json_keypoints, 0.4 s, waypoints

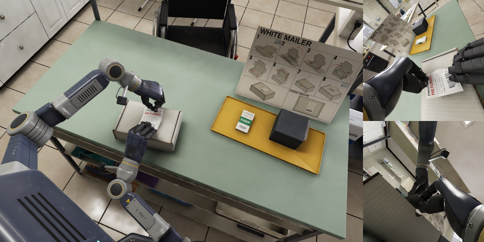R 513 47 954, 92 -24 -31, 35 13 93, 0, tips 16 42 123, 21 50 125, 5 51 124, -11 42 118, -28 49 109. L 600 42 954, 1 -7 -100, -32 94 -7, 0, tips 13 -40 123, 22 -48 125, 4 -51 125, -13 -51 121, -27 -53 109. Base. Camera 68 -159 1753, 53 9 -84, 24 -97 4
{"right": {"points": [402.8, 75.8, 991.1, 509.8, 46.1, 944.3, 516.7, 48.7, 962.9], "thumb": [16.0, 41.6, 123.1], "index": [21.1, 50.4, 125.2], "middle": [5.5, 51.3, 124.5], "ring": [-11.3, 42.0, 118.1], "little": [-27.9, 49.0, 109.5]}, "left": {"points": [599.6, 50.1, 1074.1, 597.0, 51.4, 953.7, 603.4, 32.5, 955.0], "thumb": [13.4, -40.1, 123.2], "index": [21.5, -48.3, 124.9], "middle": [3.8, -50.6, 124.8], "ring": [-12.6, -51.1, 121.4], "little": [-27.3, -53.2, 109.5]}, "base": [0.0, 0.0, 0.000]}

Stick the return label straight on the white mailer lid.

{"right": {"points": [402.9, 72.7, 991.2, 510.0, 43.8, 944.4, 517.0, 46.4, 963.0], "thumb": [19.8, 70.7, 108.1], "index": [18.3, 24.4, 110.3], "middle": [4.6, 42.2, 119.5], "ring": [-11.3, 41.7, 117.9], "little": [-27.9, 49.7, 109.4]}, "left": {"points": [599.5, 50.1, 1073.9, 597.0, 51.4, 953.6, 603.5, 32.6, 954.9], "thumb": [14.5, -43.9, 122.1], "index": [21.7, -49.9, 124.8], "middle": [4.4, -50.3, 124.8], "ring": [-12.6, -51.2, 121.4], "little": [-27.4, -53.2, 109.5]}, "base": [0.2, 0.4, 0.000]}
